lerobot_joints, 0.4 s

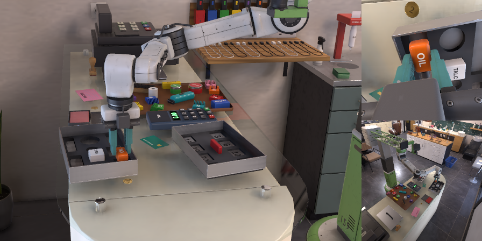R joints 15 74 -87 91 73 -93 -22, 867 236 1066, 0 0 -100, 99 13 0, 29. Torso joints 586. Base. Camera 951 1457 1660, -18 -90 -38, -98 19 3
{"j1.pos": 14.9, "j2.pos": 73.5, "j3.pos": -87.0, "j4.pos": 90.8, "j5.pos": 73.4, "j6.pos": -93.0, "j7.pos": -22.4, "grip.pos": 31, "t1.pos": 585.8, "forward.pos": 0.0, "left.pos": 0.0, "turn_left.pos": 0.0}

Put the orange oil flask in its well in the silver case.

{"j1.pos": 17.4, "j2.pos": 71.0, "j3.pos": -86.4, "j4.pos": 91.2, "j5.pos": 73.1, "j6.pos": -89.7, "j7.pos": -25.6, "grip.pos": 26, "t1.pos": 585.8, "forward.pos": 0.0, "left.pos": 0.0, "turn_left.pos": 0.0}
